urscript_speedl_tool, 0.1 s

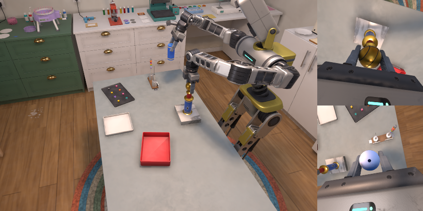R 80 677 1401, -42 90 -10, -23 0 97, 44. L 180 780 1095, 0 100 0, 26 0 -97, 51. Base. Camera 1787, 0 64 77, 100 0 0

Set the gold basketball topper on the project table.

speedl(in_tool([0.000, 0.000, 0.000, 0.00, 0.00, 0.00]), a=5) # right
rq_move(176) # right
speedl(in_tool([0.003, -0.003, -0.002, 0.02, -0.03, -2.05]), a=5) # left
rq_move(161) # left
set_base([0.000, 0.000, 0.00])
